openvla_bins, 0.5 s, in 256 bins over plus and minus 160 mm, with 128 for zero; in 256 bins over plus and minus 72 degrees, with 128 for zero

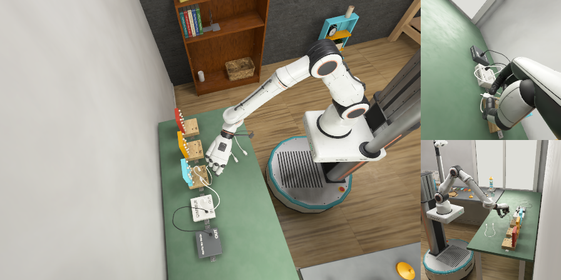R 42 160 1013, -16 68 72, -35 64 -68, 0, tips 24 51 154, 26 79 157, 10 64 89, -14 61 79, -31 59 72. Base. Camera 1818, -12 -50 -86

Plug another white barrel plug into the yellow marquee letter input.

67 74 154 137 81 132 0 128 128 128 128 128 128 128 128 128 128 128 128 128 128 128 128 128 128
